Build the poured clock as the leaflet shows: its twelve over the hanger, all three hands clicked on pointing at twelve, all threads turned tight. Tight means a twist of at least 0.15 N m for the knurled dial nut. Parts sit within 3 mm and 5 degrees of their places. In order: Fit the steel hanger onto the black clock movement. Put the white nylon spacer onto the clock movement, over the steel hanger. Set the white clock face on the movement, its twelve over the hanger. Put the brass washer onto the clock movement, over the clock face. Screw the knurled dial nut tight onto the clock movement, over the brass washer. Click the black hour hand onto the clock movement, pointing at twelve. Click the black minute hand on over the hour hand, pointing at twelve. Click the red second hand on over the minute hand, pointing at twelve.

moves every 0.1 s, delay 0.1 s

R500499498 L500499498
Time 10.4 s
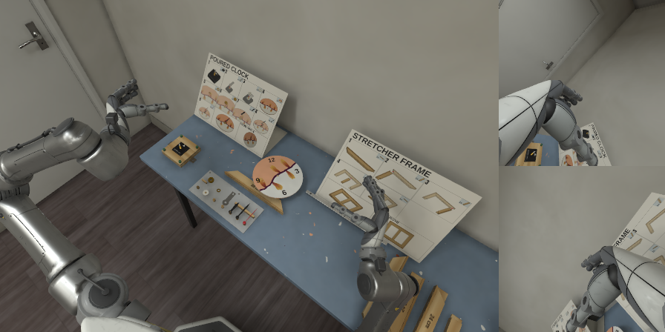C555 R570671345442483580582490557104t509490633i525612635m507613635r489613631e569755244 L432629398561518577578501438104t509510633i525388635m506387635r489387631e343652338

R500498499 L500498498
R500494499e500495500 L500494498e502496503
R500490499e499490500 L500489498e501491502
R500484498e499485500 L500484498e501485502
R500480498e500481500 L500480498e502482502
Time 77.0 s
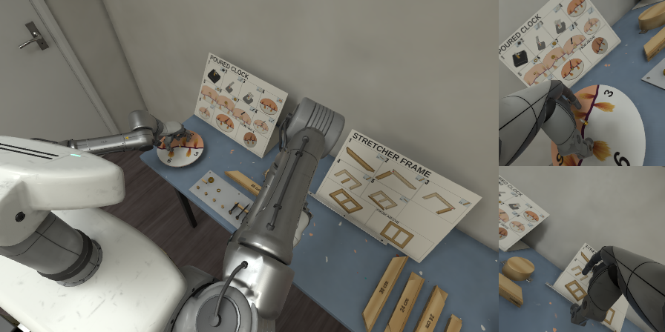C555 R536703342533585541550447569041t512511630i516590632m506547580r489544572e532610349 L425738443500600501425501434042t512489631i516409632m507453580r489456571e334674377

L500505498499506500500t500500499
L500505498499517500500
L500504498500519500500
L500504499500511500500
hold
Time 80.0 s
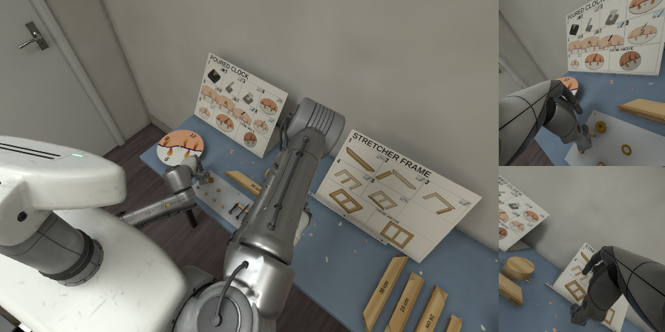C555 R536703342532585541550447569041t512511630i516590632m506547580r489544572e532610349 L453738404524596513524507403012t516469622i518429623m507453580r489457571e370718335

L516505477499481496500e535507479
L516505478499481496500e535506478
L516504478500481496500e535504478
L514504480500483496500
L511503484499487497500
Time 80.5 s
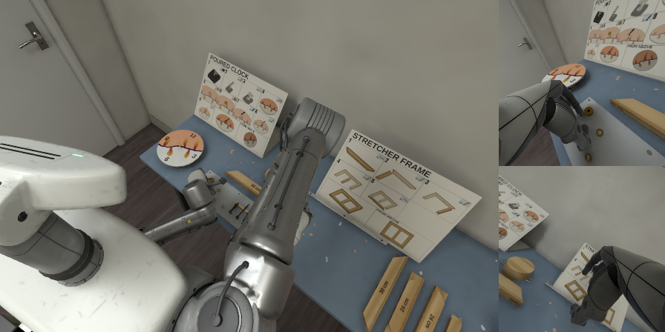C555 R537703342532585541550447569041t512511630i516590632m506547580r489544572e532610349 L462740393526594521556503417012t516469622i518429623m507453580r489457571e387721323

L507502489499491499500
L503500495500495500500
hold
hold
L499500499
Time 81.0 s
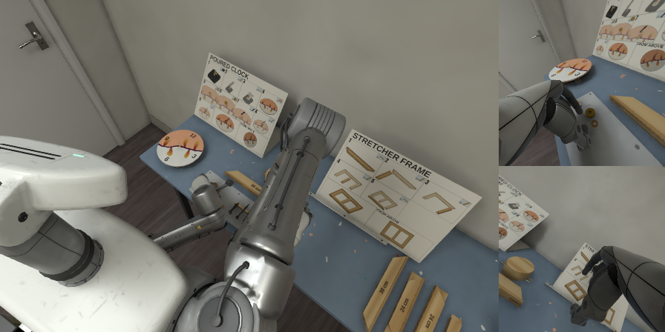C555 R537703342532585541550447569041t512511630i516590632m506547580r489544572e532610349 L464741389525594524565502424012t516469622i518429623m507453580r489457571e395722318

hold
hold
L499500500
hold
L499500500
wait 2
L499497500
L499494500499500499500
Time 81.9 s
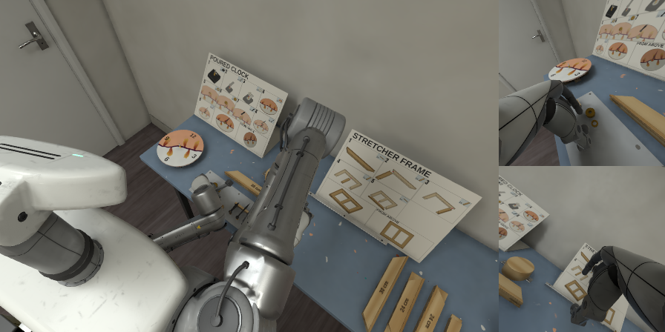C555 R537703342532585541550447569041t512511630i516590632m506547580r489544572e532610349 L464742390525594523565502424012t516469622i518429623m507453580r489457571e395722318

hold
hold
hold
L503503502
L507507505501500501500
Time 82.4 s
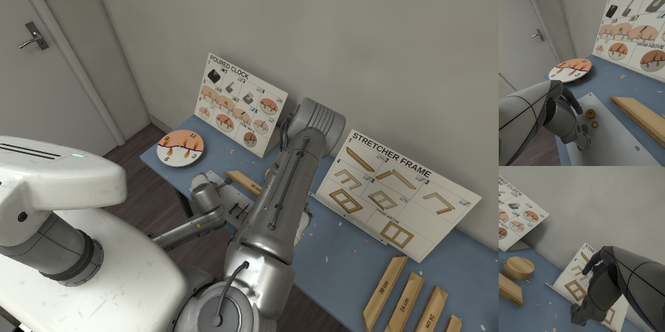C555 R537703342532585541550447569041t512511630i516590632m506547580r489544572e532610349 L464741390526594523565500424012t516469622i518429623m507453580r489457571e395722318

L510513507
L511517507
L507515505
L502510501
L499506499
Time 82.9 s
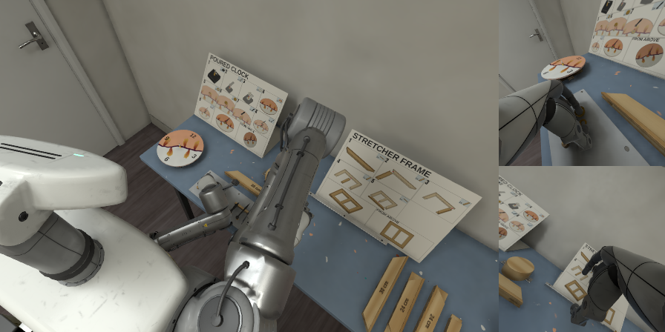C555 R537703342532585541550447569041t512511630i516590632m506547580r489544572e532610349 L468747393525594524565502424012t516469622i518430622m507453580r489457571e398721320

hold
Li499498503
Li499497503
Li499496504
L500498499e500500504
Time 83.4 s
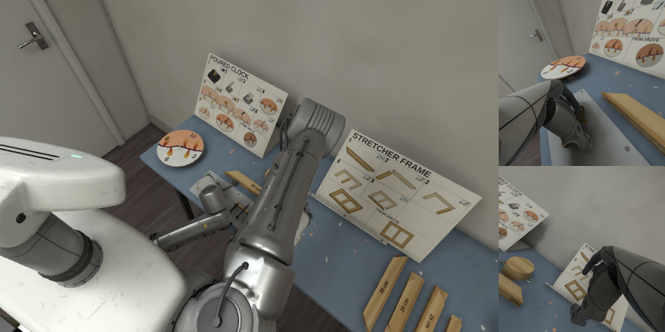C555 R537703342532585541550447569041t512511630i516590632m506547580r489544572e532610349 L468747393525594524565502424011t516469622i518431622m507453580r489457571e398721320

L500490499e502500505
L499479500i499496503e503499506
L498471500500503500500i499500500
L498478500500508500500i500502498
L497490500500512500500
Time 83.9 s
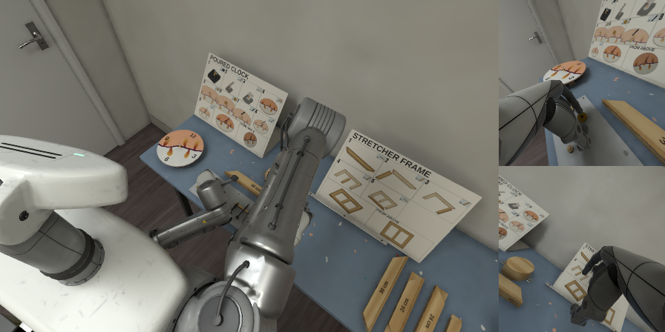C555 R537703342532585541550447569041t512511630i516590632m506547580r489544572e532610349 L468739393526594523562502422013t516469622i517427625m507453580r489457571e399721322

L497498501500516500500
L496500502500518500500
L496500502500519500500e468498519
L496500501500519499500e467496523
L497500501500519499500e469495520
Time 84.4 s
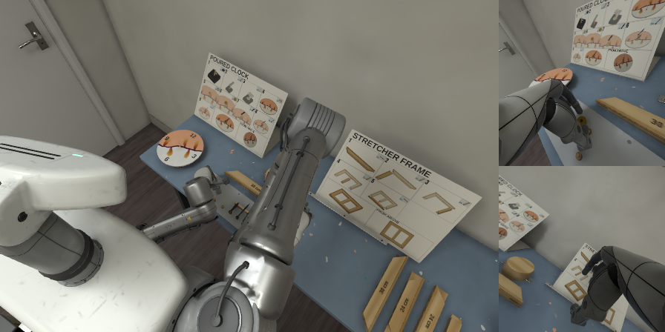C555 R537703342532585541550447569041t512511630i516590632m506547580r489544572e532610349 L467738394531594514537502407012t516469622i518429624m507453580r489457571e387721327

L497501502499519500500
L497500502500519500500
L497500502500519499500
L497500501500519499500
L497501502499519500500e473489522
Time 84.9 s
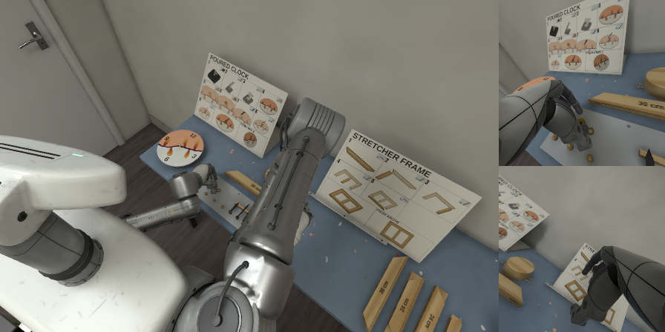C555 R537703342532585541550447569041t512511630i516590632m506547580r489544572e532610349 L466739395533594503503502400012t516469622i518429624m507453580r489457571e373718335

L497500502500519500500
L497500502500519499500
L498500502499519499500
L498500502499519500500
L498500502500519500500e479481528
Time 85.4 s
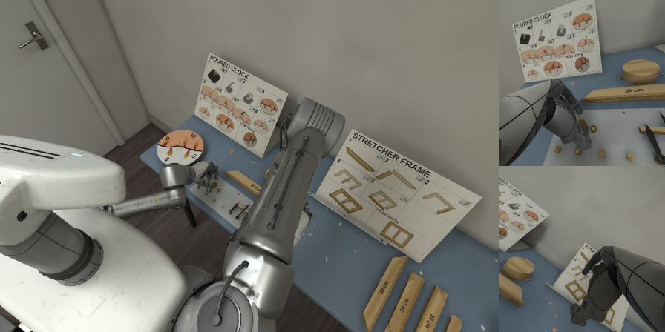C555 R536703342532585541550447569041t512511630i516590632m506547580r489544572e532610349 L465740395532594491470501405012t516469622i518429624m507453580r489457571e360712346

L498500502500519499500
L498500502499518499500
L499499501499517499500
L499500501500514500500
L499500501500509500500
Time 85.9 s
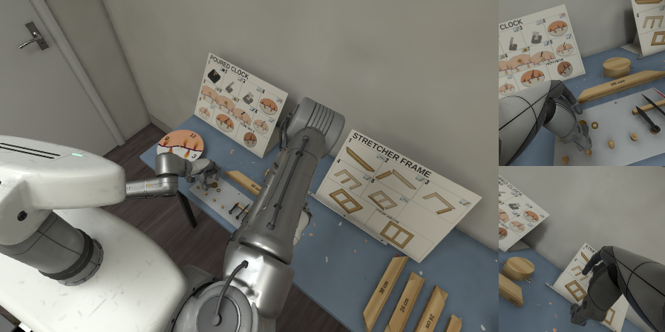C555 R536703342532585541550447569041t512511630i516590632m506547580r489544572e532610349 L464740396528594481441501419012t516469622i518429624m507453580r489457571e351702359

hold
hold
L500499499500501500500
hold
L500499499500500500500
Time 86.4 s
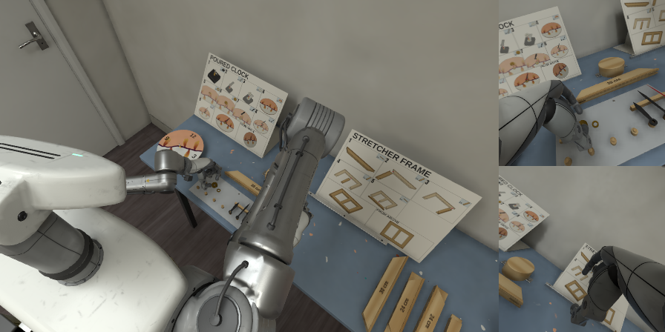C555 R536703342532585541550447569041t512511630i516590632m506547580r489544572e532610349 L464740396526594479436501423012t516469622i518429624m507453580r489457571e349699363

hold
L503502496
L507507493
L511513490
L512517489500500499500
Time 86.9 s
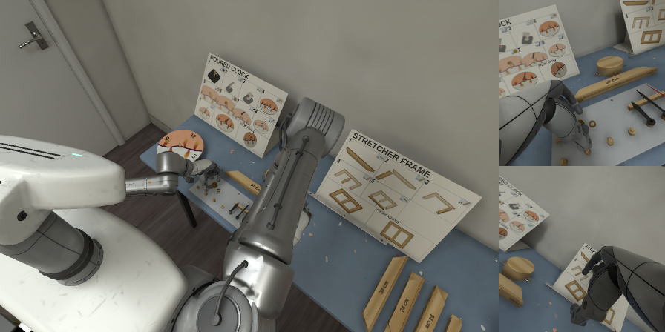C555 R536703342533585541550447569041t512511630i516590632m506547580r489544572e532610349 L466742395527594479437501423012t516469622i518429624m507453580r489457571e350700362

L508516491
L504512495
L500506498
hold
hold
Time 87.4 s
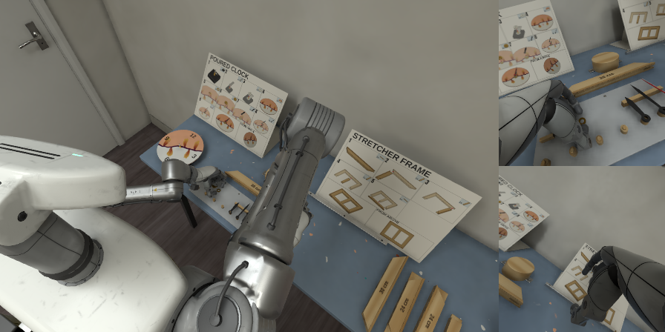C555 R536703342532585541550447569041t512511630i516590632m506547580r489544572e532610349 L468748392527594479437501423012t516469622i518429623m507453580r489457571e353704358

hold
L500501499t500498500i500503500
Lt501496500i501505500
hold
L500502499t500496501i500504501
Lt500496501i500504501
Li500504501
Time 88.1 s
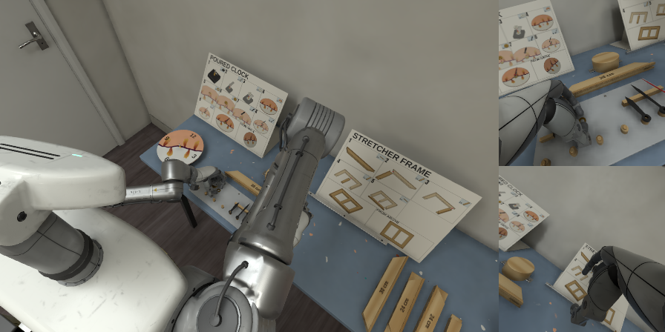C555 R536703342532585541550447569041t512511630i516590632m506547580r489544572e532610349 L469749393528594479437501423005t517465622i519434623m507453580r489457571e353704358

Lt501496500i501505500
Lt501495500i501505500
Lt500499500i500501500
Lt500496499i500504498m500500499r500500499
L500503499t501493497i501507496m500500496r500500497
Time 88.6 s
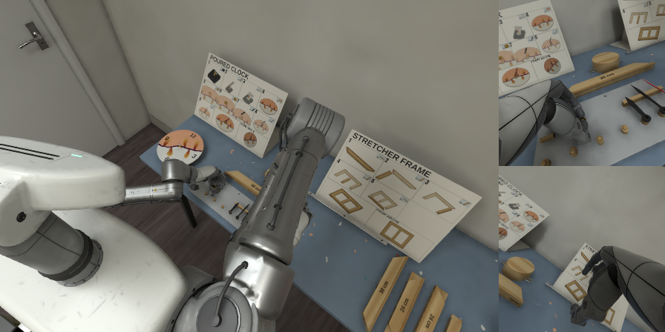C555 R536703342532585541550447569041t512511630i516590632m506547580r489544572e532610349 L469748393528594479437501423001t518462622i519437624m507453580r489457571e353704358

Lt501490496i501510495
Lt501490497m500500497r500500497
Lt501490497m500500497r500500497
Lt501490497i502509496m500500497r500500497
hold
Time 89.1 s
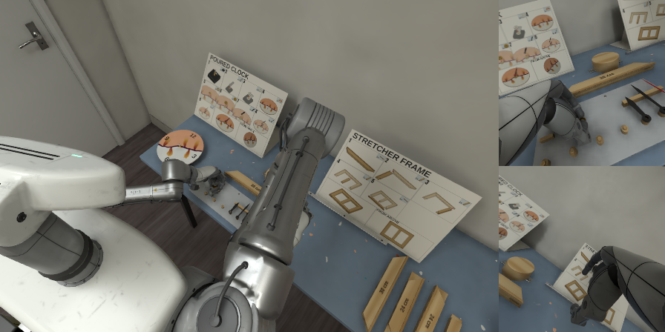C555 R536703342532585541550447569041t512511630i516590632m506547580r489544572e532610349 L469749393528594479437501423001t518462622i519438623m507453575r489456566e354704358

Lt501490497m500500497r500499497
L500498499
L500495499t501490497m500500497r500499497
L498489501t501492497i501508496m500500497
L493480506t500495498i500505497r500499498
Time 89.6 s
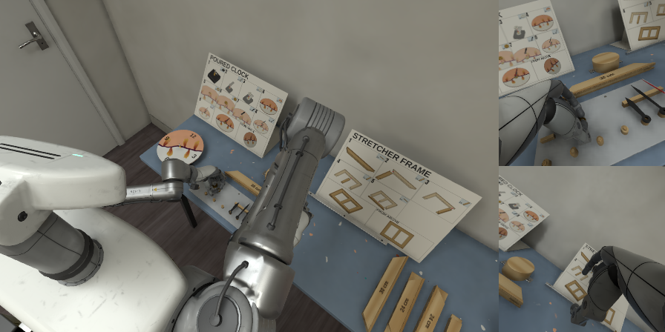C555 R536703342532585541550447569041t512511630i516590632m506547580r489544572e532610349 L469748393527594479437501423000t518462622i520437624m507453570r489455562e353704358

L487472512i500504498m500499499r500498499
L481467519r500499500
L475470526m500499501r500500501
L469479533m500500501
L465489538
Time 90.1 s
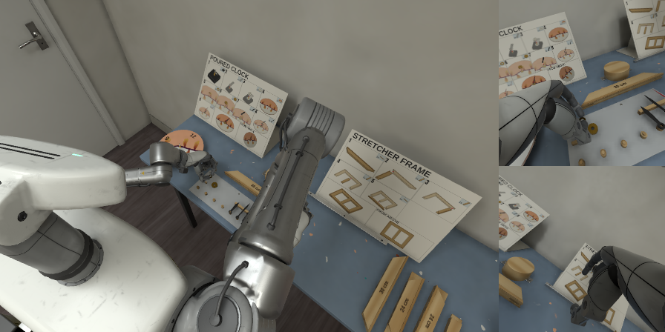C555 R536703342532585541550447569041t512511630i516590632m506547580r489544572e532610349 L459734402527594479437501423001t518462622i519437624m507452569r489454561e346695365

L463495541
L462498542i501506497
L461499542t500494498i501507497e479465514
L461499542t500493498i501508497m500500499r500499499
L461499542t501492497i502509496
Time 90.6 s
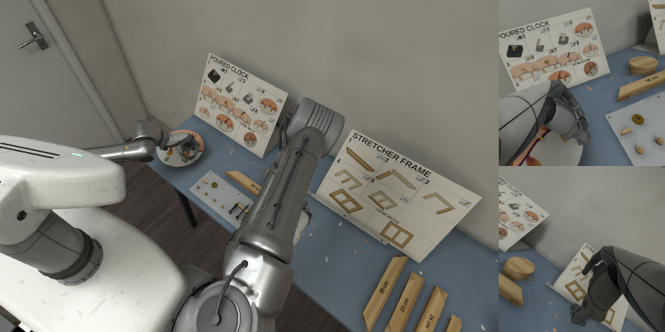C555 R536703342532585541550447569041t512511630i516590632m506547580r489544572e532610349 L440733424527594479436501423001t518462622i519437624m507452570r489454562e333678372

L462499540t501491496
L464499537t501490496i502510495m500499499r500500499
L471498531t501490497
L480499521t501490497
L489499511t501490497
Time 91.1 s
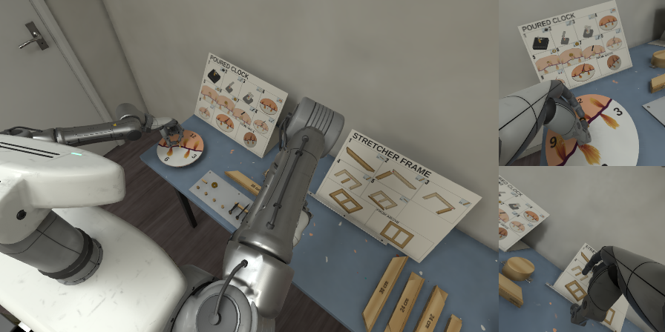C555 R536703342533585541550447569041t512511630i516590632m506547580r489544572e532610349 L422733444528594478437501423001t518462622i519437624m507451568r489453560e328663378

L495499503
Lt501493497i501508496
Lt500495498i500505498
Lm500501501r500500501
Lr500501502
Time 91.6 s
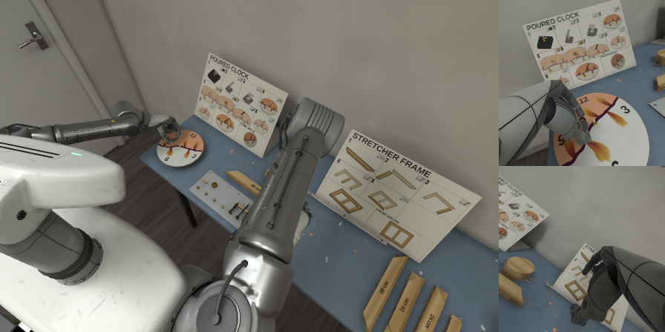C555 R536703342532585541550447569041t512511630i516590632m506547580r489544572e532610349 L420733446527594479437501423001t518462623i519437624m507451568r489453560e327661379

Lm500501502
L502498498
hold
hold
hold
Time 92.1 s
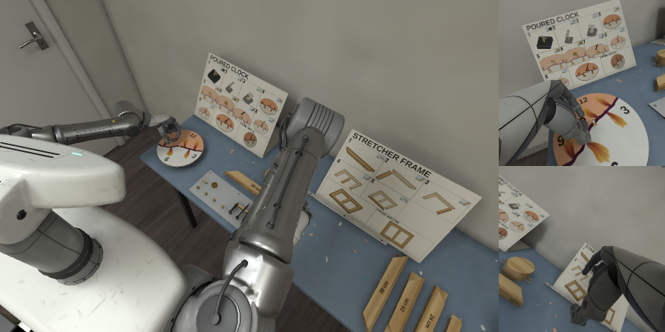C555 R536703342533585541550447569041t512511630i516590632m506547580r489544572e532610349 L421733446527594479437501423001t518462623i519437624m507452570r489454562e327661379

L505499495
L510499491
L511502489
L510505490
L506509493
L502511497
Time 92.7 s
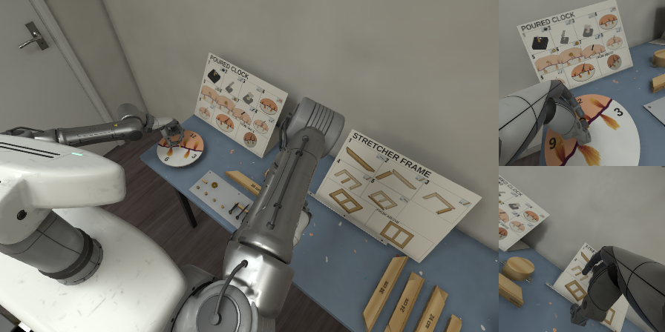C555 R536703342532585541550447569041t512511630i516590632m506547580r489544572e532610349 L424734443527594479437501423001t518462623i519437624m507452570r489454562e328664379

L500510499
L500507499
L500506498
L500505498
L501503498
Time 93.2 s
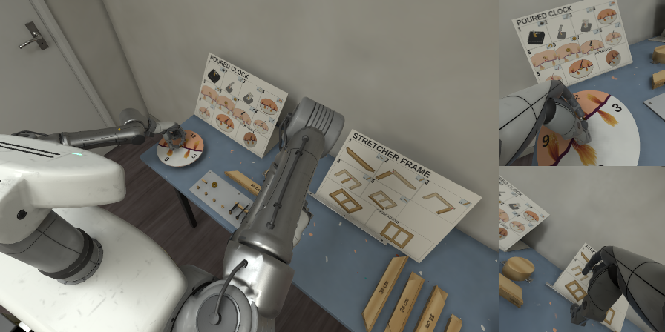C555 R536703342533585541550447569041t512511630i516590632m506547580r489544572e532610349 L425739442527594479437501423001t518462623i519437624m507452570r489454562e330667378

hold
hold
hold
Lt500498499i501503499
Lt500501500i500501500
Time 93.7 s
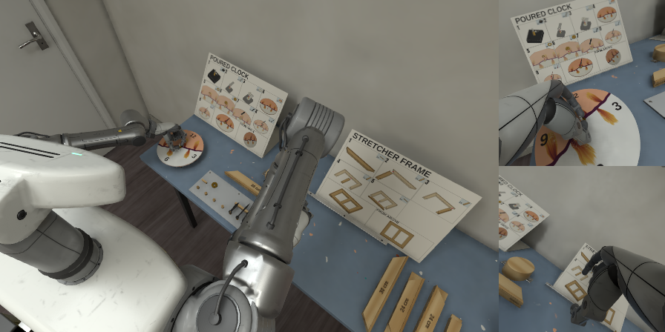C555 R536703342533585541550447569041t512511630i516590632m506547580r489544572e532610349 L425740442527594479437501423001t518462623i519437624m507452570r489454562e330668378

Li500499500
Lt500501500
Lt500502500i500497500m500500502r500501501
L500499499t499505500i499495500m500499504r500502505
Lt499505500i499494500m500500506r500501506
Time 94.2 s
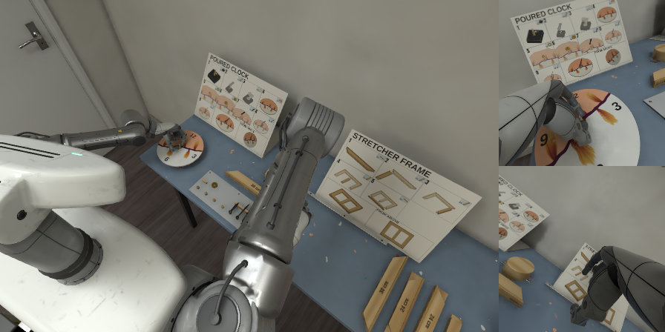C555 R536703342532585541550447569041t512511630i516590632m506547580r489544572e532610349 L425740442527594479437501423004t517464623i519435624m507452571r489455563e330668378

Lm500501506r500501506
Lr500500504
Li500500499m500501503r500500503
Lm500500502r500500502
Lm500500502
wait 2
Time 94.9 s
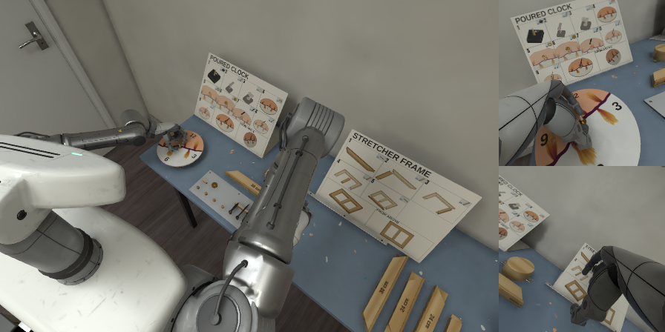C555 R536703342533585541550447569041t512511630i516590632m506547580r489544572e532610349 L425740442527594479437501423010t517468623i518430624m507454579r489456571e330668378

L500491498t500503500i500497500
L501483498t499506500i499494500
L502474497501499501500
L504470495501497501500
L508480488500493502500
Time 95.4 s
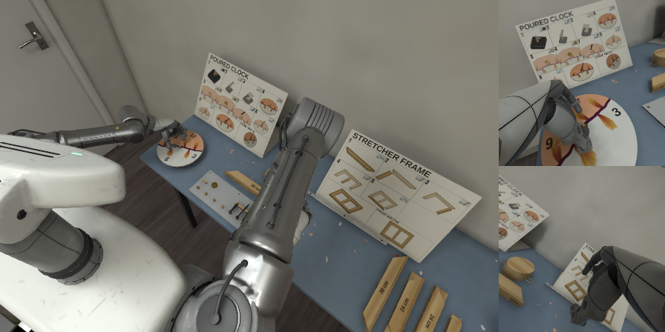C555 R536703342533585541550447569041t512511630i516590632m506547580r489544572e532610349 L425733442527594480438501422018t516473623i517425624m507453580r489456571e329666378

L513493480500490504500
L518503474500486506500
L521505473501484506500
L522507471501482506500
L521507470501482506500
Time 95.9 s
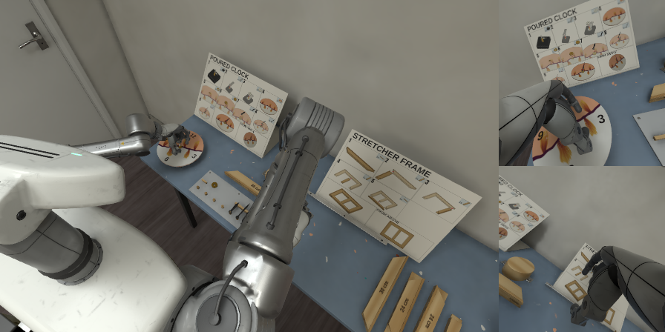C555 R536703342532585541550447569041t512511630i516590632m506547580r489544572e532610349 L433731432523596486457497410019t516474623i517424624m507453580r489456571e331676373

L521506470501482507500e530534492
L522507470501483507500
L523507471501483507500
L523507471501483507500
L522507470501483507500
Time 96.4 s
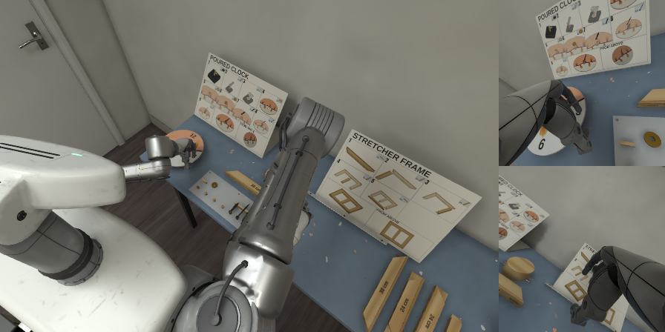C555 R536703342533585541550447569041t512511630i516590632m506547580r489544572e532610349 L443734418516598494488496401019t516474623i517424624m507453580r489456571e346694367

L522507470500483508500
L522507470500483508500e549522494
L523507471501483507500e550520493
L522507471501483507500e550518490
L520507473500484507500
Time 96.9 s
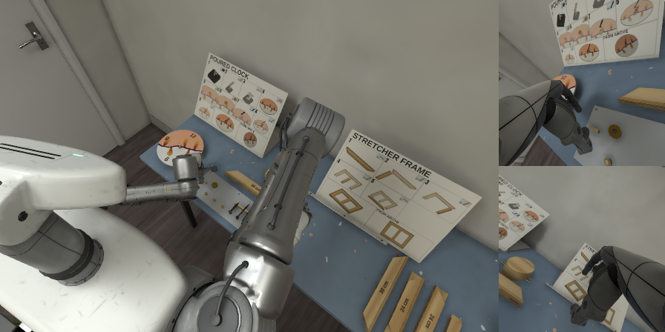C555 R536703342532585541550447569041t512511630i516590632m506547580r489544572e532610349 L454738402505600499522498402019t516474623i517424624m507453580r489456571e373709360

L516504479500488506500
L511503486500492504500e527508489
L505502493e515504492
hold
L499500499
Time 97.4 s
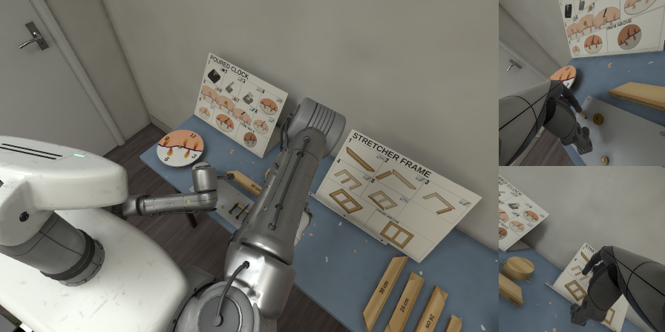C555 R537703342532585541550447569041t512511630i516590632m506547580r489544572e532610349 L459740396500600500535500406019t516474623i517424624m507453580r489456571e384712355

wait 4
L499499499
hold
hold
hold
L503503501
L507508504
